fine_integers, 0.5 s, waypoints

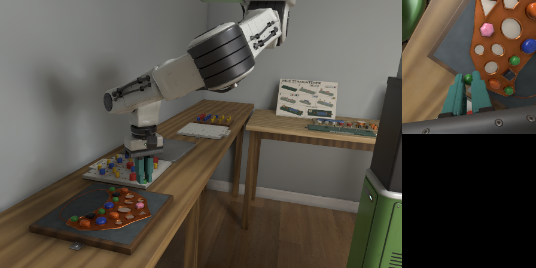R 616 162 71, 0 0 -100, 67 74 0, 14. Base. Camera 279 904 431, 22 -94 -27, -97 -25 5
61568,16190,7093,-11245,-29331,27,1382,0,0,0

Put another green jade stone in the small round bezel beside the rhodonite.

60619,20528,5630,-12062,-29015,12,21,0,2,3
